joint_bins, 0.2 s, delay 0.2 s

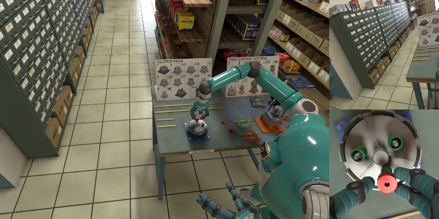R joints 105 60 -95 88 105 -76 34, 525 -216 108, 1 -2 -100, 98 22 0, 23, tips 0 -20 145, 12 20 146, -12 20 146. L joints -6 52 54 137 -76 53 -124, 360 335 337, 81 -58 -7, -56 -75 -36, 126, tips 0 75 145, 12 -74 147, -12 -74 147. Torso joints 476. Base. Camera 445 679 1011, 23 -68 -70, -93 -36 4

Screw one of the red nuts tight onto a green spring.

126 128 131 128 126 127 45 52 128 127 128 128 128 128 128 128 128 128 128 128 128 128 128 128 255 128 128 128 128 128 128 128 128 128 128 128 128 128
